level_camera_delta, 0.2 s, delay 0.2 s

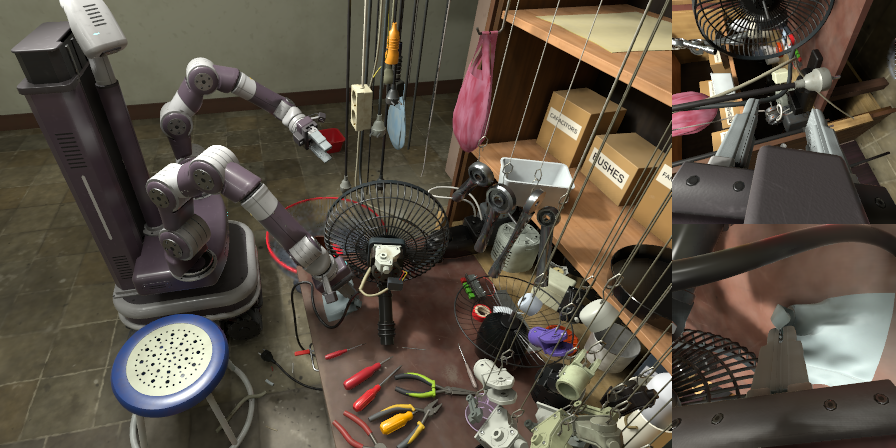R 46 870 754, 52 84 12, -79 54 -29, 2. L -28 675 1164, 63 32 -70, -2 92 40, 50. Camera 915, 0 64 77, 100 0 0

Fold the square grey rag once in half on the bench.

R497498499500500501498 L500500500
